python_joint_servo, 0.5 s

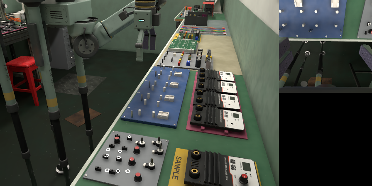R joints -34 117 63 110 54 103 94, 552 -191 1027, 0 1 -100, 0 -100 -1, 120. Torso joints 578. Base. Camera 735 -927 1264, -24 86 -45, 96 26 0
arm.servo_j([-0.601, 2.045, 1.104, 1.925, 0.949, 1.798, 1.632])
arm.gripper.move(0.120)
torso.move(0.578)
base.move(0.000, 0.000, 0.000)

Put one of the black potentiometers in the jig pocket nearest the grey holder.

arm.servo_j([-0.217, 1.998, 1.242, 1.795, 1.073, 1.766, 1.442])
